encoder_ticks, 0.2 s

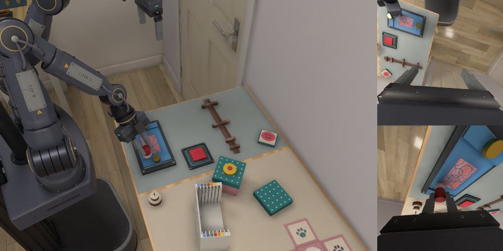R joints -81 45 -77 135 -9 29 84, 334 -238 908, 18 -44 -88, 93 38 0, 26. L joints -34 45 -4 37 -15 108 28, 520 20 1177, 0 0 -100, 0 100 0, 110. Torso joints 481. Base. Camera 101 -877 1794, 35 55 -76, 84 -54 0
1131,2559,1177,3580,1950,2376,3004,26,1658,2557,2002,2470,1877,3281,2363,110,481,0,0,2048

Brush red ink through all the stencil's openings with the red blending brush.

1114,2600,1239,3530,1998,2430,3043,0,1658,2558,2002,2468,1877,3282,2362,110,480,0,0,2048
